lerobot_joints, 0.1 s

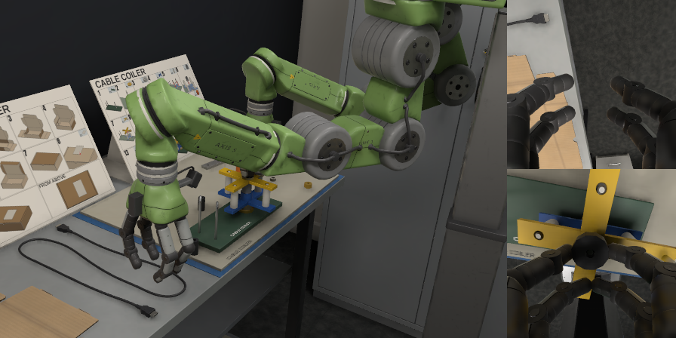R joints -34 -27 85 54 121 146 -119, 398 15 134, 0 0 -100, 6 -100 0, 29, tips 18 -23 147, 18 22 146, -18 7 142, -18 -7 142. L joints 55 -6 88 33 116 153 44, 336 565 202, 1 0 -100, -96 28 -1, 35, tips 18 25 147, 18 -25 147, -18 -25 147, -18 25 147. Torso joints 750. Base. Camera -95 1259 737, 34 -85 -41, -91 -40 7
{"right_j1.pos": -33.6, "right_j2.pos": -27.3, "right_j3.pos": 84.9, "right_j4.pos": 54.5, "right_j5.pos": 121.3, "right_j6.pos": 146.2, "right_j7.pos": -118.5, "right_grip.pos": 23, "right_thumb_x.pos": 18.5, "right_thumb_y.pos": -23.1, "right_thumb_z.pos": 146.8, "right_index_x.pos": 18.4, "right_index_y.pos": 21.8, "right_index_z.pos": 146.3, "right_middle_x.pos": -18.4, "right_middle_y.pos": 6.6, "right_middle_z.pos": 141.9, "right_ring_x.pos": -18.4, "right_ring_y.pos": -7.4, "right_ring_z.pos": 142.0, "left_j1.pos": 55.4, "left_j2.pos": -6.3, "left_j3.pos": 88.0, "left_j4.pos": 33.4, "left_j5.pos": 115.8, "left_j6.pos": 153.3, "left_j7.pos": 43.6, "left_grip.pos": 28, "left_thumb_x.pos": 18.2, "left_thumb_y.pos": 25.5, "left_thumb_z.pos": 146.7, "left_index_x.pos": 18.4, "left_index_y.pos": -25.3, "left_index_z.pos": 146.7, "left_middle_x.pos": -18.4, "left_middle_y.pos": -24.8, "left_middle_z.pos": 146.6, "left_ring_x.pos": -18.4, "left_ring_y.pos": 24.9, "left_ring_z.pos": 146.5, "t1.pos": 749.8, "forward.pos": 0.0, "left.pos": 0.0, "turn_left.pos": 0.0}

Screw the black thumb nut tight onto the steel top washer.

{"right_j1.pos": -34.5, "right_j2.pos": -23.2, "right_j3.pos": 79.0, "right_j4.pos": 58.2, "right_j5.pos": 117.1, "right_j6.pos": 151.3, "right_j7.pos": -94.3, "right_grip.pos": 11, "right_thumb_x.pos": 18.6, "right_thumb_y.pos": -9.5, "right_thumb_z.pos": 142.6, "right_index_x.pos": 18.4, "right_index_y.pos": 5.4, "right_index_z.pos": 140.4, "right_middle_x.pos": -18.4, "right_middle_y.pos": 4.6, "right_middle_z.pos": 141.2, "right_ring_x.pos": -18.4, "right_ring_y.pos": -5.2, "right_ring_z.pos": 141.2, "left_j1.pos": 55.4, "left_j2.pos": -6.3, "left_j3.pos": 88.0, "left_j4.pos": 33.5, "left_j5.pos": 115.8, "left_j6.pos": 153.3, "left_j7.pos": 43.6, "left_grip.pos": 28, "left_thumb_x.pos": 18.1, "left_thumb_y.pos": 25.3, "left_thumb_z.pos": 146.6, "left_index_x.pos": 18.4, "left_index_y.pos": -25.5, "left_index_z.pos": 146.5, "left_middle_x.pos": -18.4, "left_middle_y.pos": -24.2, "left_middle_z.pos": 146.5, "left_ring_x.pos": -18.4, "left_ring_y.pos": 24.4, "left_ring_z.pos": 146.7, "t1.pos": 749.9, "forward.pos": -0.1, "left.pos": -0.1, "turn_left.pos": 0.0}
